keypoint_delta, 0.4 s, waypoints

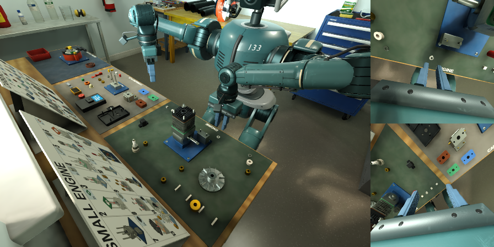R -129 341 680, 1 100 0, -27 1 96, 68. L 147 463 516, 0 100 0, -74 0 67, 20. Base. Camera 528, 1 67 75, 100 -2 0

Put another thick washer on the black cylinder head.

R500500500 L504519500501501499501500499 B500500500
